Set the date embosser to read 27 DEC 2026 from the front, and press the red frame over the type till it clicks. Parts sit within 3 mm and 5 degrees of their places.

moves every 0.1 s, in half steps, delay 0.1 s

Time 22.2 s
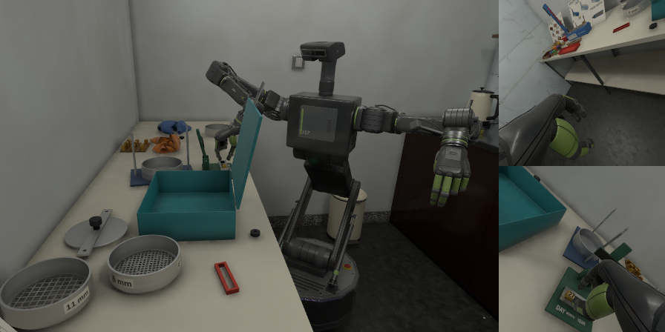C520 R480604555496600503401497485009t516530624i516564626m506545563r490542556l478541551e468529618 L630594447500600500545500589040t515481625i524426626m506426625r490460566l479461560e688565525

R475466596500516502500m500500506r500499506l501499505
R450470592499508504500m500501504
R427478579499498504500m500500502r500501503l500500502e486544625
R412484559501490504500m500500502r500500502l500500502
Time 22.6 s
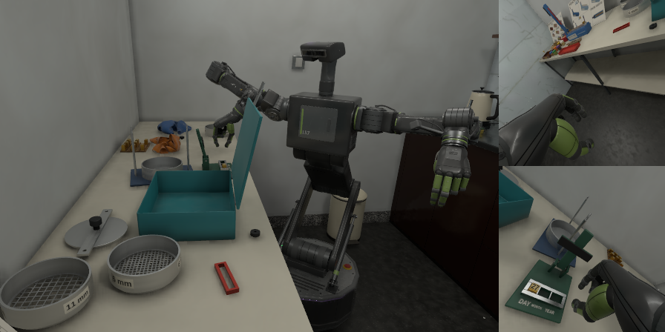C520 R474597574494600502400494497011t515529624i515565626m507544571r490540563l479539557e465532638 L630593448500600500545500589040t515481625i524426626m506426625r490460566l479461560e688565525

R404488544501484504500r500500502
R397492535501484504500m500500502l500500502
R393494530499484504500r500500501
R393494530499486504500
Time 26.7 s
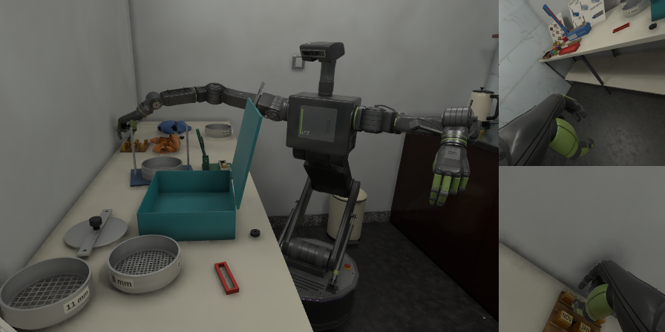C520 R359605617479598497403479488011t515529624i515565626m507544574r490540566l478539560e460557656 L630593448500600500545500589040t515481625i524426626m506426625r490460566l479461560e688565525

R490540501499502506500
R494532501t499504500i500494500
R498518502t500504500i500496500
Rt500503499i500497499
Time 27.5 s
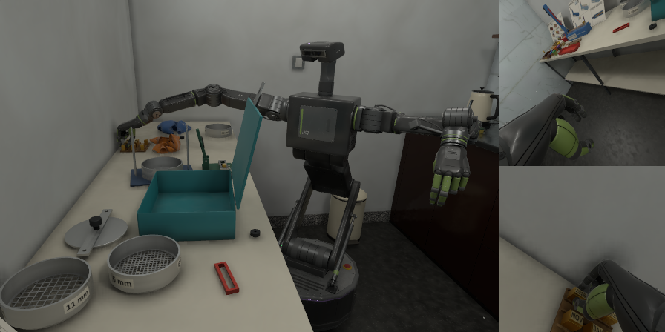C520 R356614617476597497404476489004t515533624i516559625m507544571r490540564l479540558e459558654 L630593448500600500545500589040t515481625i524426626m506426625r490460566l479461560e688565525

Rm500500497r500500497l500500498
Rm500500497r500500497l500500498
R500494500m500500497r500500497l500500498
R500476500
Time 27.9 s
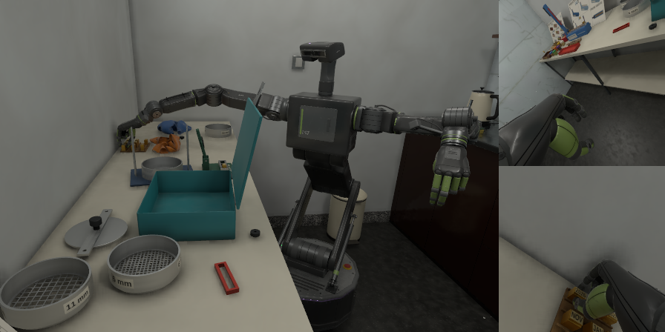C520 R356614617476597497404476489004t515533624i516559625m507544568r490540560l479540555e459558654 L630593448500600500545500589040t515481625i524426626m506426625r490460566l479461560e688565525

R504452499m500500497r500501497l500501498
R517440492
R537442481500498500500m500500497l500501498
R563450466m500501498r499501499l500501498
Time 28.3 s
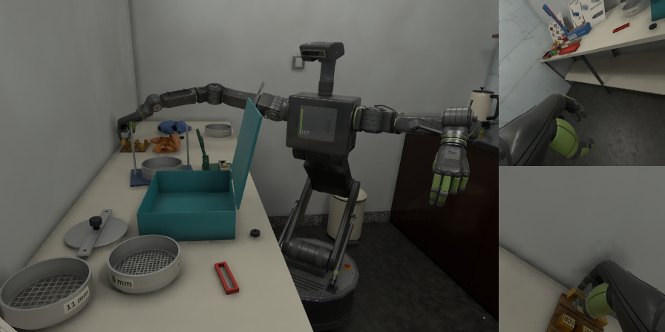C520 R359605615476597497404476489004t515533624i516559625m507544565r490541557l478541553e460557656 L630593448500600500545500589040t515481625i524426626m506426625r490460566l479461560e688565525

R582458456500498498500
R593462452500498498500
R597466450500496500500r500501499
R599472452
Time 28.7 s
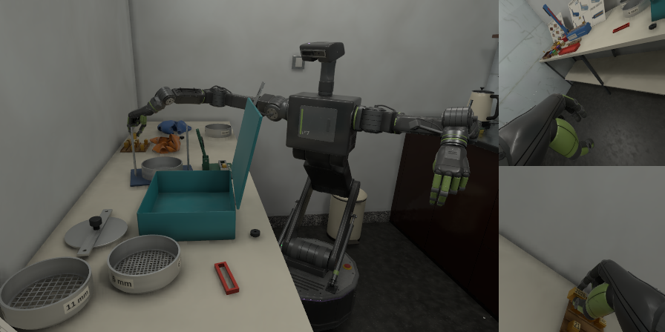C520 R377596606477597497404476487004t515533624i516559625m507545563r490542556l478542551e463563666 L630593448500600500545500589040t515481625i524426626m506426625r490460566l479461560e688565525

R600476457
R604482459
R606490461
R606498463
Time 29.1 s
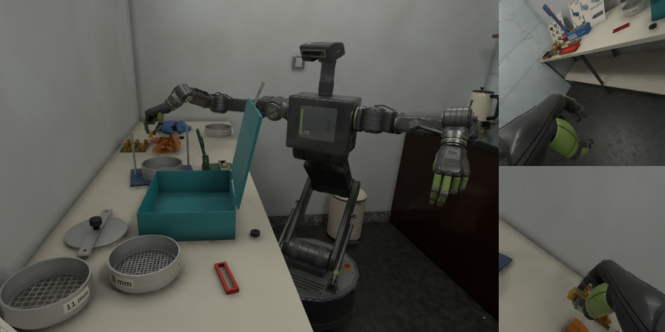C520 R399592596476597496404476486004t515533624i516559625m507545563r490543556l478542551e464572669 L630593448500600500545500589040t515481625i524426626m506426625r490460566l479461560e688565525

R607504466
R609508468501502496500
R609510470501504496500
R610512474501508496500e494430483
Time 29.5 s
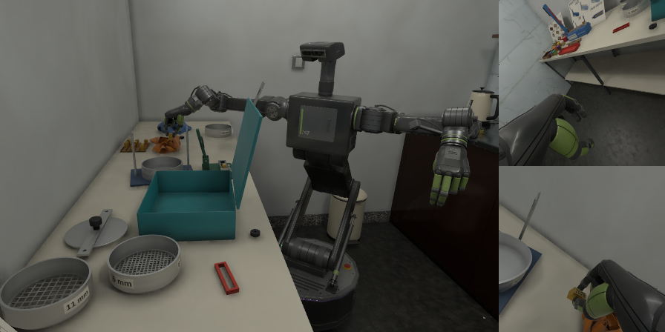C520 R422593589477597497404476487004t515533624i516559625m507545563r490543556l478542551e464570669 L630593448500600500545500589040t515481625i524426626m506426625r490460566l479461560e688565525

R612512478501512496500e494414469
R611512480501514496500e495406449
R611510480500516498500
R612512476502514496500
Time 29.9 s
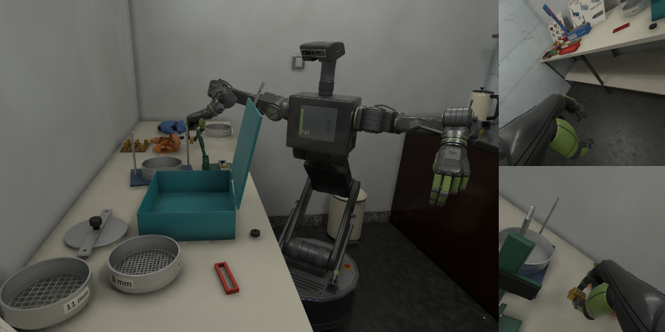C520 R446595584477597498403477496004t515533624i516559625m507545563r490543556l478542551e463553662 L630593448500600500545500589040t515481625i524426626m506426625r490460566l479461560e688565525

R609514470502512496500
R601516455501504496500
R592518441501494496500
R571526437502480496500
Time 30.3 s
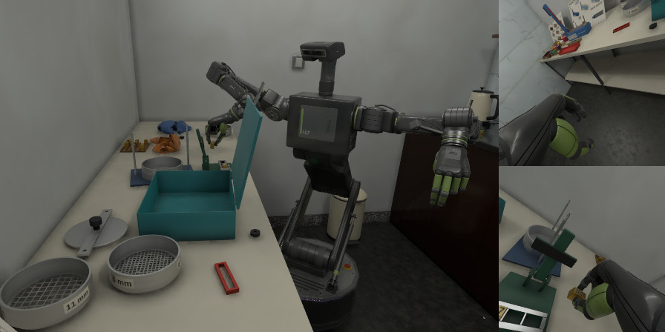C520 R468598576477597500403477502004t515533624i516559625m507545563r490543556l478542551e465531640 L630593448500600500545500589040t515481625i524426626m506426625r490460566l479461560e688565525

R550534442502470496500
R525536465501474496500
R507534489501486496500
R502522500501494496500
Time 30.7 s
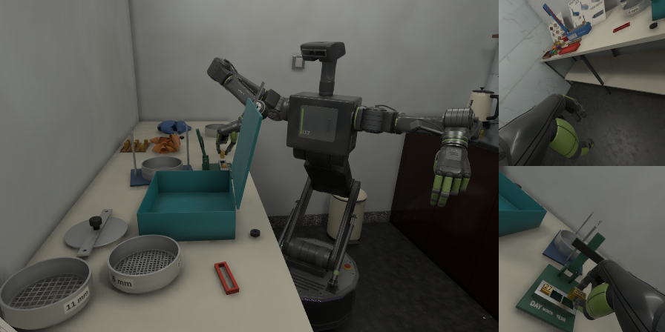C520 R477604566478598498404478485004t515533624i516559625m507545563r490543556l478542551e468527623 L630594447500600500545500589040t515481625i524426626m506426625r490460566l479461560e688565525

hold
hold
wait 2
Rt503517494
R498500504
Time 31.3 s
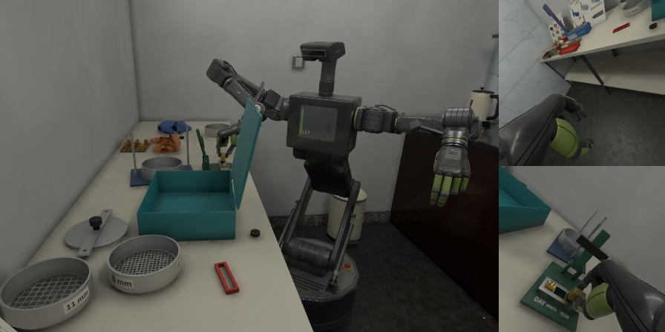C520 R477606566480598497403480484004t515533624i516559625m507545563r490543556l478542551e468528623 L630593447500600500545500589040t515481625i524426626m506426625r490460566l479461560e688565525

R496500503
R498500504
hold
hold
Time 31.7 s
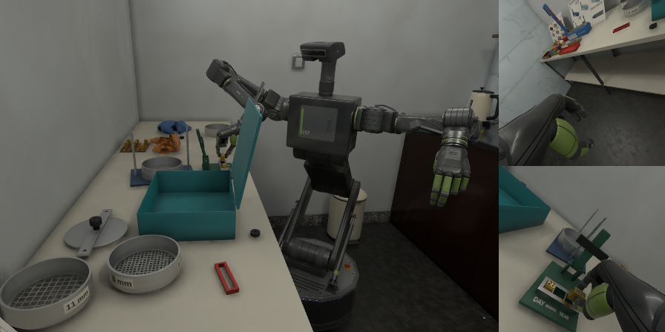C520 R477607566480598497403480484004t516533624i516559625m507545563r490543556l478542551e467529623 L630593447500600500545500589040t515481625i524426626m506426625r490460566l479461560e688565525

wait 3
R498500502500500498500
R498502504505502495500
R498506504505502493500
R499508504503502494500
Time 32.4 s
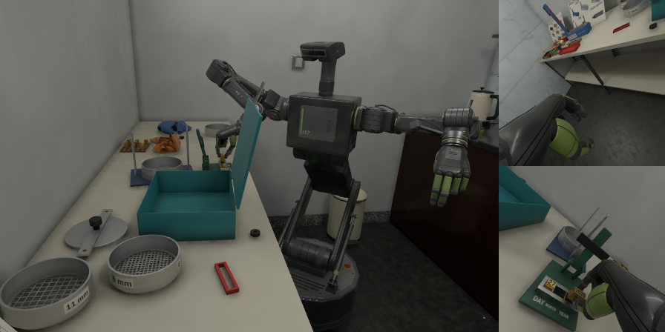C520 R477607567482598500403482484004t516533624i516559625m507545563r490543556l478542551e467529623 L630593447500600500545500589040t515481625i524426626m506426625r490460566l479461560e688565525

R499510504
R500510502500500498500
R500510502
R498508502
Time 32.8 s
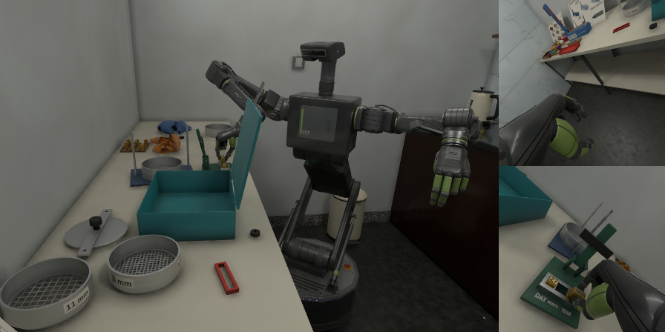C520 R477610567485599501402485484004t516533624i516559625m507545563r490543556l478542551e467530623 L630593447500600500545500589040t515481625i524426626m506426625r490460566l479461560e688565525

R500506502
hold
hold
R498500504t502514496i502486495
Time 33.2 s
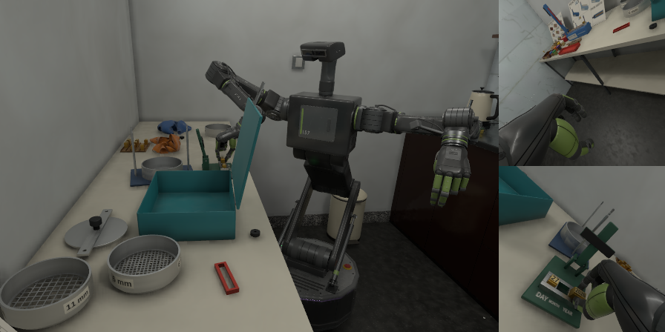C520 R477611567485599500402485485004t516534624i516559625m507545563r490543556l478542551e466530622 L630593448500600500545500589040t515481625i524426626m506426625r490460566l479461560e688565525

Rt501506498i501494498
R500498502t500499500i500501500
R500494502t500497500i500503500
R500476502500502500500t500496500i500503500
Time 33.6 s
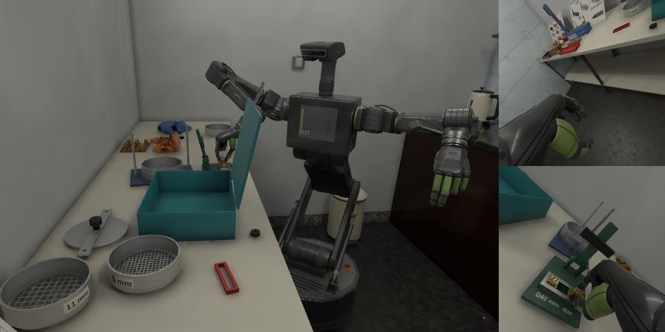C520 R477611567485599501402485484006t516532624i517561626m507545563r490543556l478542551e466530622 L630593447500600500545500589040t515481625i524426626m506426625r490460566l479461560e688565525

R497458508500506500500
R489450525500520500500i499502500m500499504r500500503l500499503
R478450546500532498500i499502500m500498507r500499504
R457458565501526496500m500497505r500498507l501498506
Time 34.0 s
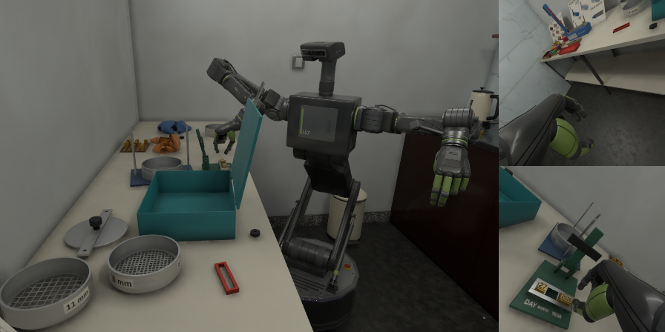C520 R475602570485599502401485495010t516529624i516564625m507544565r490542558l478541552e468527627 L630594447500600500545500589040t515481625i524426626m506426625r490460566l479461560e688565525

R437468579t499500500i499501500m500498504l500499503e490528622
R420478576499496496500m500499503r500500503l500500503
R411484565499486496500r500500502l500500502
R401490550500482498500m499500502r500500502
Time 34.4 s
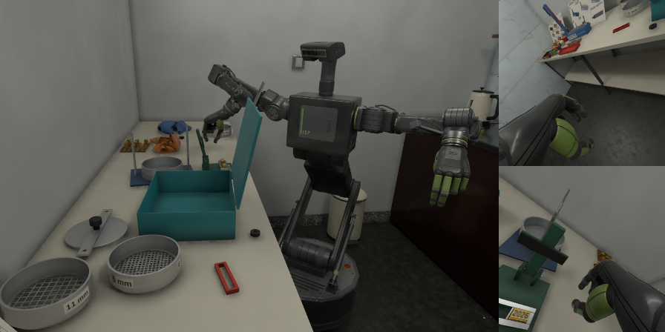C520 R461596585489599502401489500010t515529624i515565625m507542571r490541563l478540557e465535651 L630593448500600500545500589040t515481625i524426626m506426625r490460566l479461560e688565525

R394494539502482500500m499501502
R394498537502488498500r500500502l501500501
R396498539502498498500e504624513
R397496547500512498500m500501501e507572505
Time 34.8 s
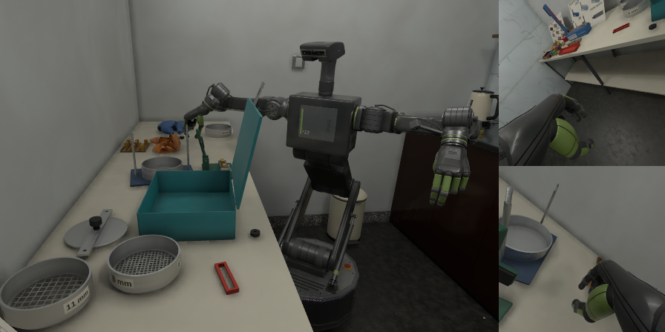C520 R439594593492600500401492488010t515529624i515565625m506542573r490541566l479540559e464569669 L630593448500600500545500589040t515481625i524426626m506426625r490460566l479461560e688565525

R402494556500524498500m500501501l500499501e506534503
R405492562500532500500m500501501e504512502
R407492567500536500500e501496504
R409494567500534498500e498488500
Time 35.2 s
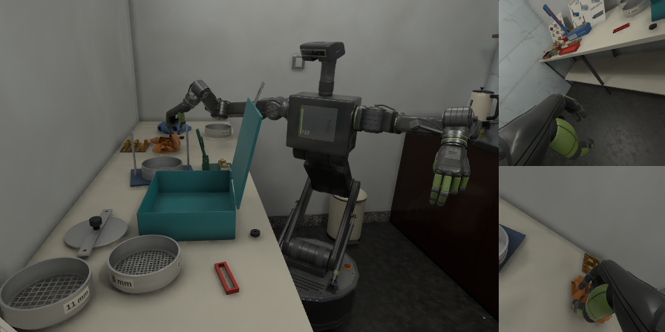C520 R418594605494600501400494506011t515529624i515565625m506543574r490541566l479539560e465580669 L630593448500600500545500589040t515481625i524426626m506426625r490460566l479461560e688565525

R407494565500526498500e498486500
R403494560
R402498558500500500500
R402504558500490500500
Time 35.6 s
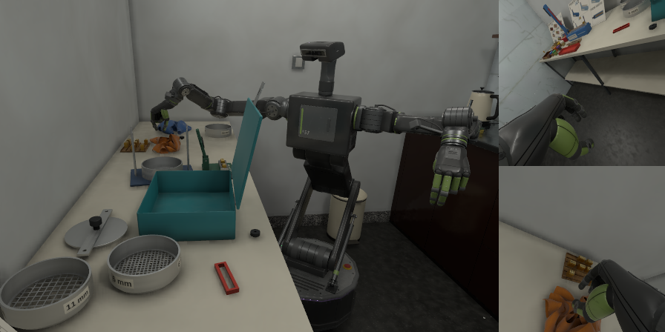C520 R398593618497600502402497521011t515529624i515565625m506543574r490541566l478539560e465577670 L630593448500600500545500589040t515481625i524426626m506426625r490460566l479461560e688565525

R404508558500482500500
R406514558500476500500
R410518555500474500500
R425520549500474500500
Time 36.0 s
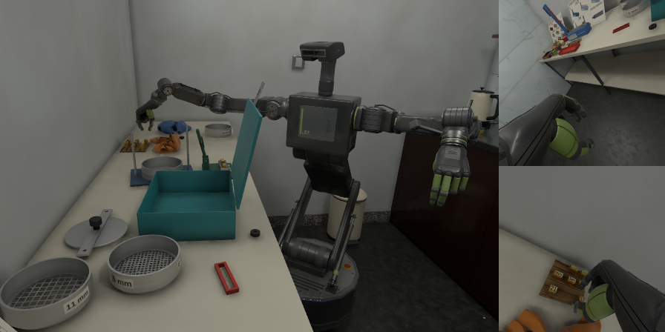C520 R377597631500600500400500506011t515529624i515565625m506544574r490541566l478539560e464572669 L630593448500600500545500589040t515481625i524426626m506426625r490460566l479461560e688565525

R442518541500478500500
R455520533500480502500
R469522518499486504500
R485524506500492502500
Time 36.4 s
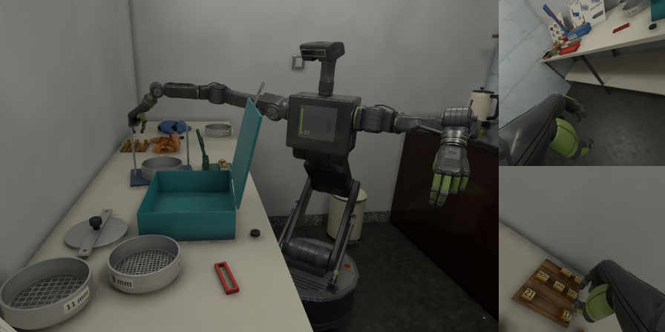C520 R366603639501600500400501490011t515529624i515565625m506544574r490541566l478539560e462558664 L630593448500600500545500589040t515481625i524426626m506426625r490460566l479461560e688565525

R496514499
hold
R502496500500500502500
hold
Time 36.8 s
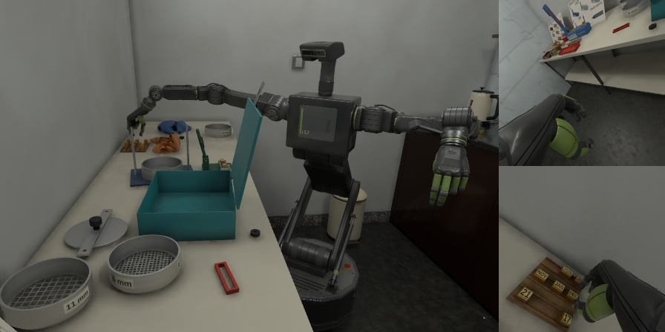C520 R365606639500600500401500488011t515529624i515565625m506544574r490541566l478539560e462558662 L630593448500600500545500589040t515481625i524426626m506426625r490460566l479461560e688565525

hold
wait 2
R502496496
hold
R502496498
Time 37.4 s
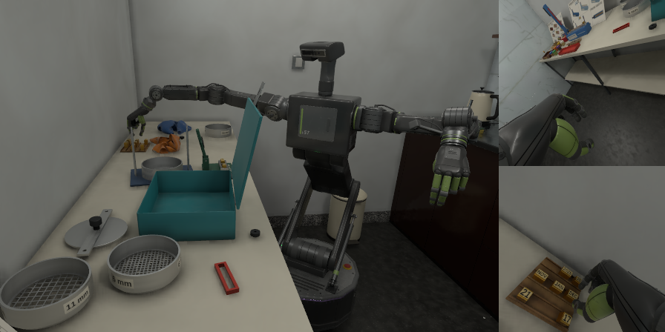C520 R365606639500600500401500488011t515529624i515565625m506544574r490541566l478539560e462559663 L630593448500600500545500589040t515481625i524426626m506426625r490460566l479461560e688565525

hold
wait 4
R498514500
R496530501500502500500t500504500i500495500
R496534501
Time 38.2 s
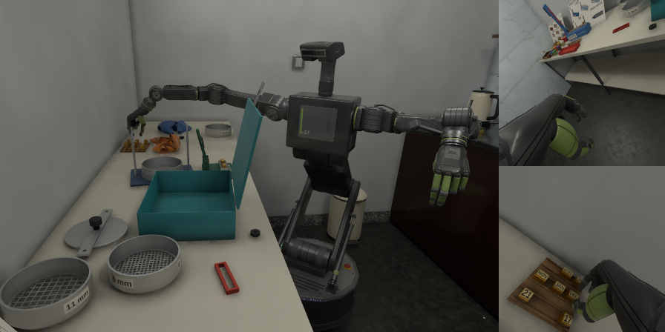C520 R365607639500600500401500488011t515529624i515565625m506544574r490541566l478539560e462559663 L630593448500600500545500589040t515481625i524426626m506426625r490460566l479461560e688565525

R498528500t500504500i501494500
R502514500t500504500i501494500
R502502500t500501500i500497499
R502500500t501508498i501491497m500500498r500500498l500500498
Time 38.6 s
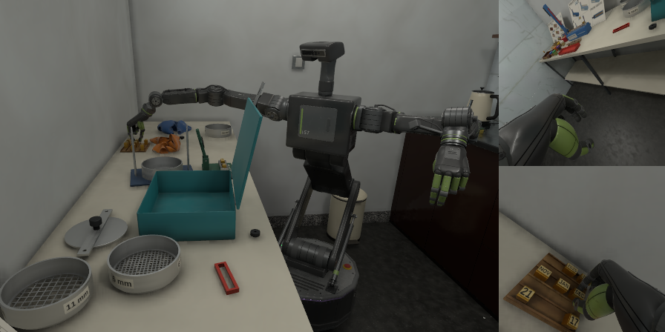C520 R364613639500600500401500489005t515532625i516560626m506544574r490541566l478539560e461560662 L630593448500600500545500589040t515481625i524426626m506426625r490460566l479461560e688565525

Rt502514495i503485494m500500497r500500497l501500497
Rt502517494i503484494m500500497r500500497
Rt502517494i503483493m500500497r500500497l501501497
Rm500500497r500500497
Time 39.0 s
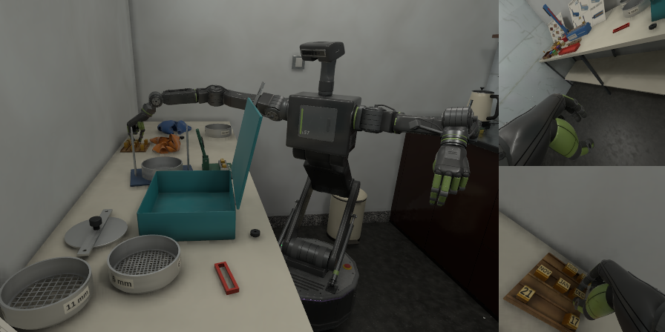C520 R364613639500600500401500489003t515533624i516559625m506544571r490541564l479539557e461560662 L630593448500600500545500589040t515481625i524426626m506426625r490460566l479461560e688565525

Ri502483494m500500497r500500497l501500498
R502494500m500500497r500500497l500500498
R502474500
R504452499m500500497r500501497l500500498
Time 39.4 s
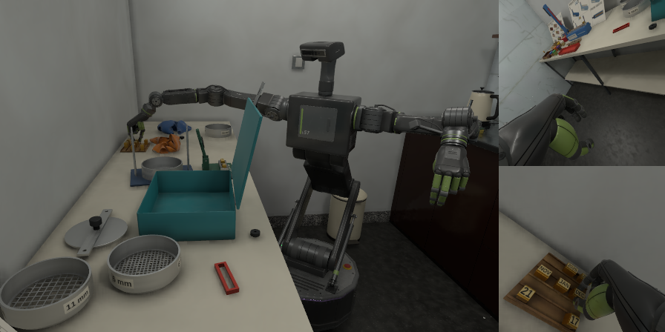C520 R364613639500600500401500489003t515533624i516559626m506544568r490540560l479540554e461560662 L630593448500600500545500589040t515481625i524426626m506426625r490460566l479461560e688565525

R514438488500498500500
R529436478m500500497r500501498l500501498
R549442466500498500500e511544538
R564450456500498500500
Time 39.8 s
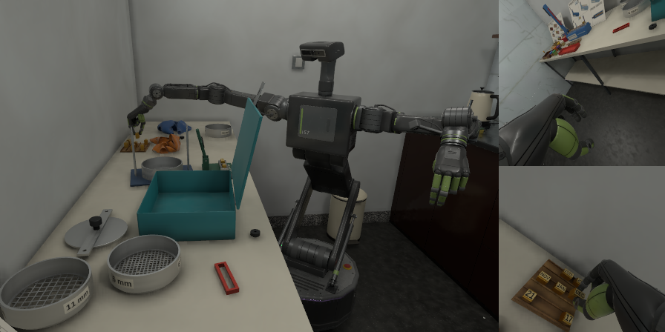C520 R367602637500600500401500488003t515533624i516559626m506544565r490541557l479540552e463559665 L630593448500600500545500589040t515481625i524426626m506426625r490460566l479461560e688565525

R575456449500498500500m500501499r499501499l500501499
R584460442
R590466441500498500500
R594474442
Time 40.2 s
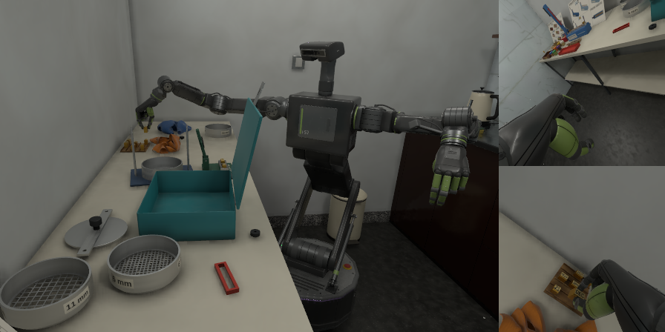C520 R382593626500600500401500486004t515533624i516559626m506545563r490542556l478541551e464574669 L630593448500600500545500589040t515481625i524426626m506426625r490460566l479461560e688565525

R598484444e505524505
R598490444500498498500
R598496442
R599500440500500498500
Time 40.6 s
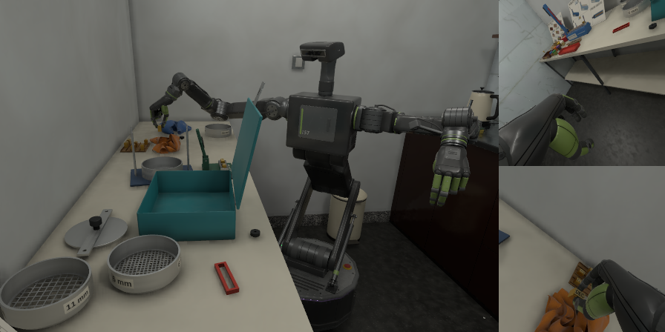C520 R403589613499600500401499485004t515533624i516559626m506545563r490542556l478541551e465581670 L630593448500600500545500589040t515481625i524426626m506426625r490460566l479461560e688565525

R599504440500502498500
R597504440500504498500
R597506440500506498500
R599506440498508498500
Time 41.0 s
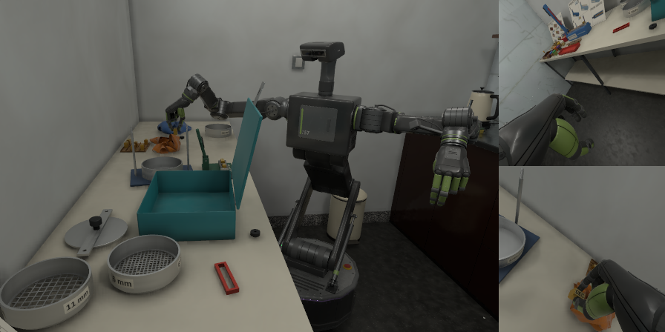C520 R426589599499600500401499488004t515533624i516559626m506545563r490542556l478541551e464574669 L630593448500600500545500589040t515481625i524426626m506426625r490460566l479461560e688565525

R600504444498510498500
R601504449500512498500
R605504453501514496500
R607506455499514496500e513382433
